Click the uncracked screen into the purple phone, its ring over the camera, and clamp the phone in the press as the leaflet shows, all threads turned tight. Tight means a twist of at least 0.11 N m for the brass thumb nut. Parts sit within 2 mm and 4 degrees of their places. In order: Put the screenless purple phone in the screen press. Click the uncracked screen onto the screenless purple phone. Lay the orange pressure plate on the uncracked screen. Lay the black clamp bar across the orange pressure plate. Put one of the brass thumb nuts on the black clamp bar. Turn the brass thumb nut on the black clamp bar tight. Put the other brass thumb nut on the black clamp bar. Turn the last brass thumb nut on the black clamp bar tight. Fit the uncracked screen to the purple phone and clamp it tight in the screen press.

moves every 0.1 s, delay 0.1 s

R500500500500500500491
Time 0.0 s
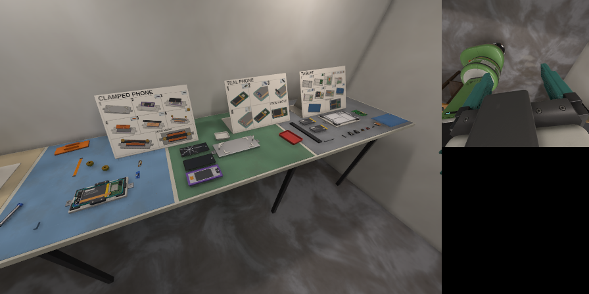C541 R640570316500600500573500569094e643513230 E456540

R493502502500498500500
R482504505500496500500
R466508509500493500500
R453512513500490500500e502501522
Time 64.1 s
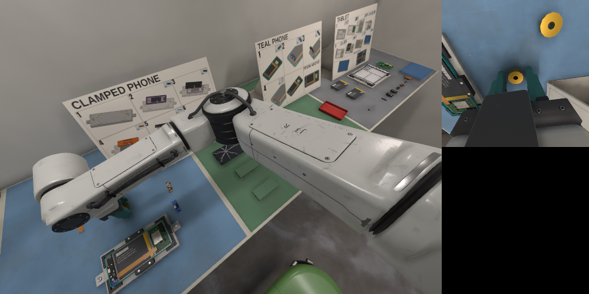C555 R423628282500600500442500582030e503556310 E465555

hold
hold
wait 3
R500489500
R501476500
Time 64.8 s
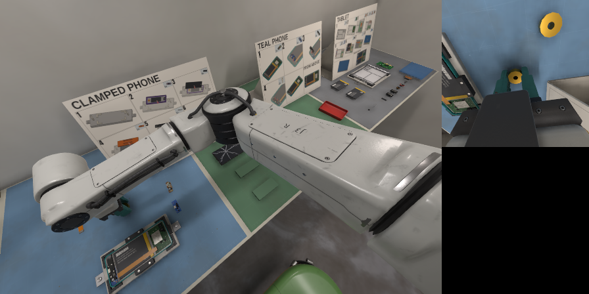C555 R423628282500600500442500582025e503556310 E465555

R504460502500499500500
R510451504500496500500e508473514
R525456513500489500500e524474522
R542470521500481500500e539480527
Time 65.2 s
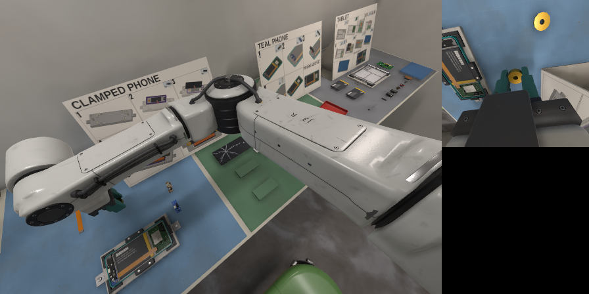C555 R425613283500600500441500581025e505549314 E465555

R553485527500476499500
R556494528500475499500
R557499529500474499500
R557500530500474499500e561493517
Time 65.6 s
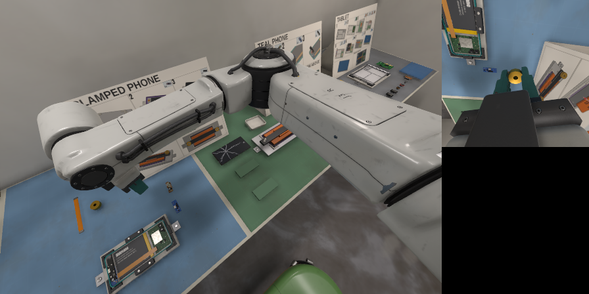C555 R444605293499600500419499559025e524544325 E465555

R557500529500474499500e562491513
R557500529500474499500e562492508
R557501529500475500500e563492503
R557500529500475500500e563489499
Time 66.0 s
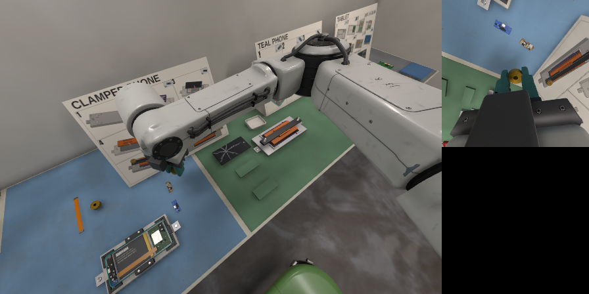C555 R468605305500600500403500525025e550541330 E465555

R557500528500475499500e562488495
R557499528500474499500e560486491
R556500529500474500500e559487486
R556500529500474500500e558487482
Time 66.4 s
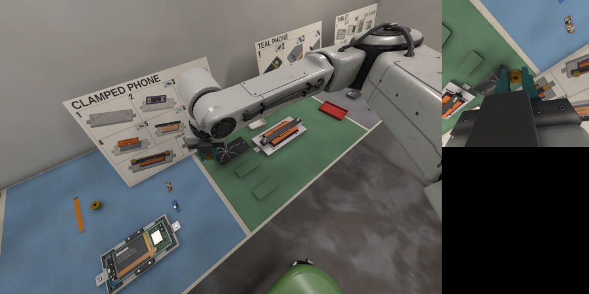C555 R494605318500600500401500484025e583534326 E465555

R556499529500475500500e553487479
R556500528500475499500e550486477
R556499528500474500500e546484475
R556500529500474500500
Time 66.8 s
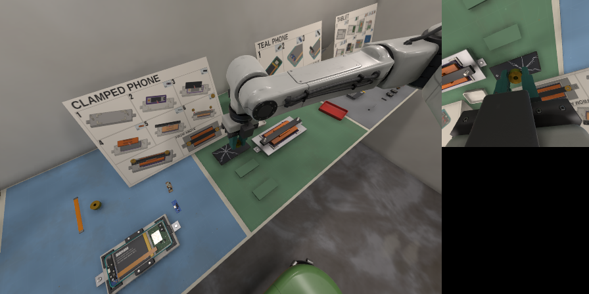C555 R515605328500600500411500454025e599531319 E465555

R554504528500475500500
R549509525501478499500
R532515516501485499500
R515518507500493500500
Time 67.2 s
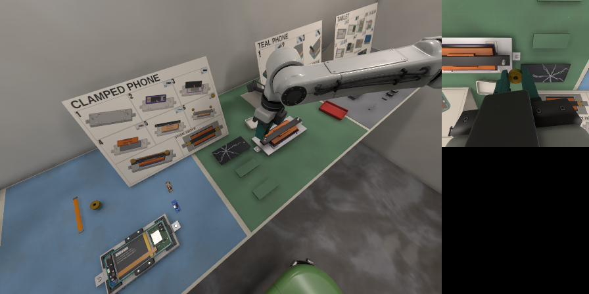C555 R537607340500600500433500426025e615527309 E465555

R503512502500498500500
R501504500
hold
hold
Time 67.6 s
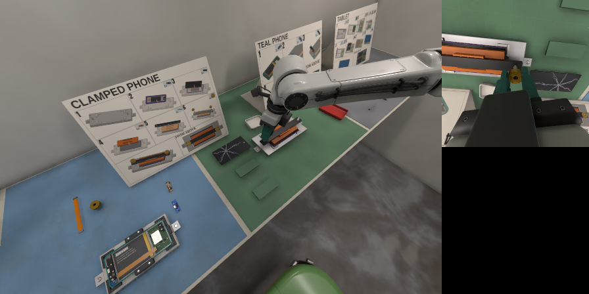C555 R541612342500600500438500422025e616529307 E465555

R500504500
R500508500
R500508500
R500506500
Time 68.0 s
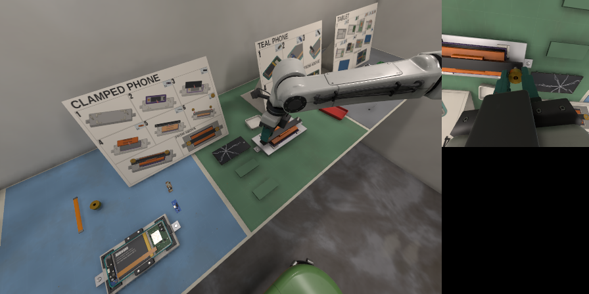C555 R541614342500600500437500422025e616530307 E465555

R500506500
R500506500
R500504499
hold
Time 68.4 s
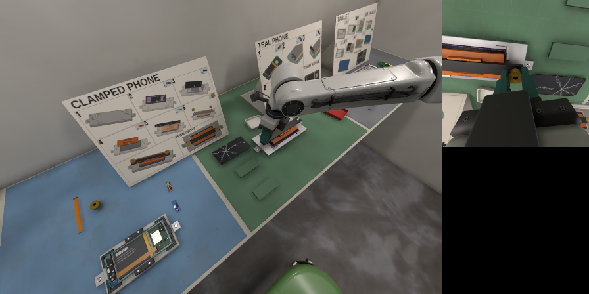C555 R541616342500600500437500422025e616533307 E465555

hold
R500500500500522500500
R500500500500545500500e502511497
R500500500500557500500
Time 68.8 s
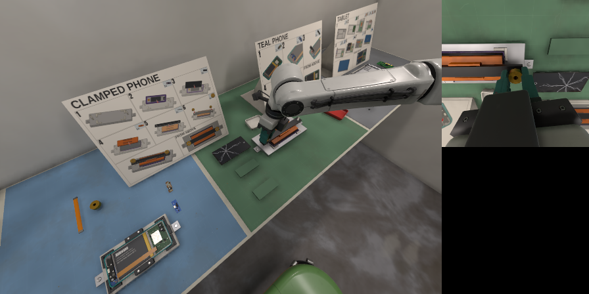C555 R541617342500600500417500444025e616535307 E465555

R501500500500558500500
R501500500500557500500
R501500500500557500500
R500500500500557500500e501517495
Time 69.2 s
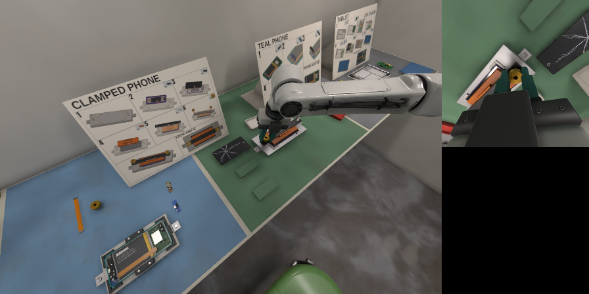C555 R541617342500600500401500513025e617541305 E465555

R500500500500557500500
R501500500500557500500
R501500500500557500500e500518494
R501500500500557500500
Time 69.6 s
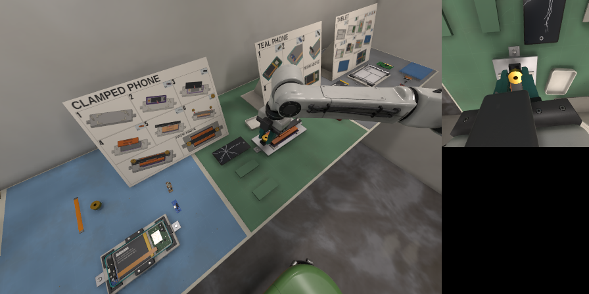C555 R541617342500600500451500587025e617551302 E465555

R501500499500557500500
R501500499500557500500
R501500499500557500500e497519494
R501500500500558500500
